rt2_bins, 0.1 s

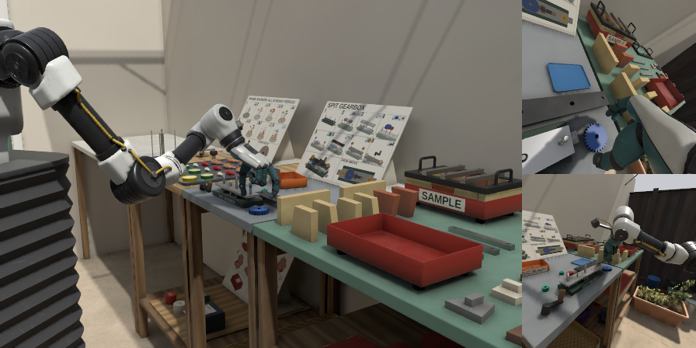R 457 -481 58, 1 0 -100, 9 -100 0, 66, tips 14 6 125, 23 88 126, 7 87 125, -10 40 66, -22 39 59. Base. Camera -783 -1009 386, 90 38 -20, 38 -92 -1

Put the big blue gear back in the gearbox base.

0 128 128 127 128 128 128 79 128 128 128 128 128 128 128 128 128 128 128 128 128 128 128 128 128 128
